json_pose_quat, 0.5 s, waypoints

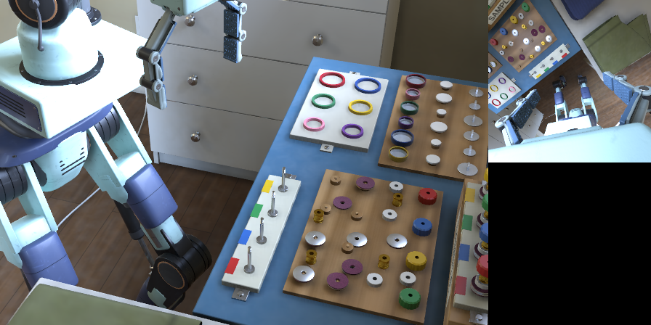R 427 -71 356, 0 0 -100, 0 -100 0, 138. Base. Camera 995 -678 873, -49 61 -62, 78 63 0
{"arm": {"position": [0.427, -0.071, 0.356], "rotation": [0.001, 1.000, 0.000, -0.001], "gripper": 0.138}, "base": [0.000, 0.000, 0.000]}

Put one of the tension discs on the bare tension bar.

{"arm": {"position": [0.426, -0.072, 0.357], "rotation": [0.000, 1.000, 0.000, 0.000]}, "base": [0.047, 0.022, 0.000]}
